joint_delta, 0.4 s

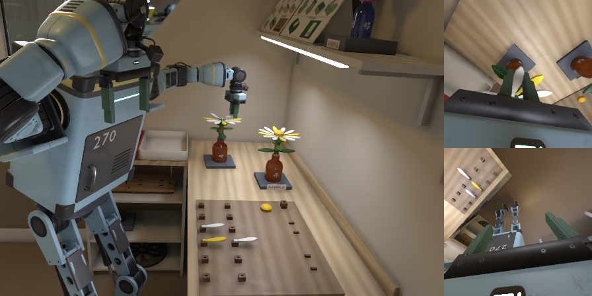R joints 129 46 -65 118 128 -116 85, 303 -206 519, 0 0 -100, 0 -100 0, 110. L joints 114 104 -96 65 86 -92 21, 192 802 252, -1 1 -100, 88 -48 -1, 19. Torso joints 484. Base. Camera 760 -807 733, -33 87 -36, 92 38 7

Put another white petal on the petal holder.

L495502482503510520503490 B500500500
